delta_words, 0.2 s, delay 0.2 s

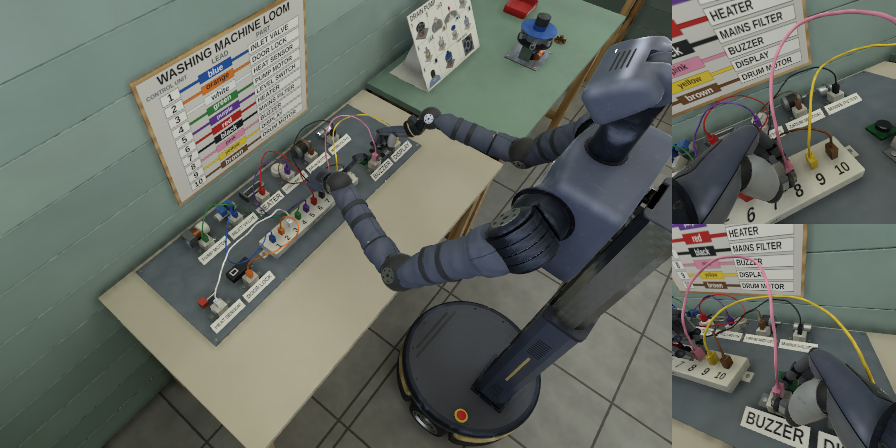R 168 1140 1112, -41 78 -48, -77 -1 64, 4, tips 18 34 124, 17 60 126, 6 45 63, -10 43 56, -22 42 51. L 4 1133 967, 20 93 31, 75 6 -66, 3, tips 18 -34 124, 16 -61 126, 7 -45 63, -10 -43 55, -22 -42 51. Base. Camera 1194, 2 81 58, 100 -3 0

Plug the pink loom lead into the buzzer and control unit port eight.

R right 3 down 16 near 2 tipright 1 close 4t501526489i504471487m500500500r500500500l501499501 L right 1 down 17 near 3 tipnear 1 tipright 1 close 3t501474488i506530486m500500500r500501501l501501501 B500500500
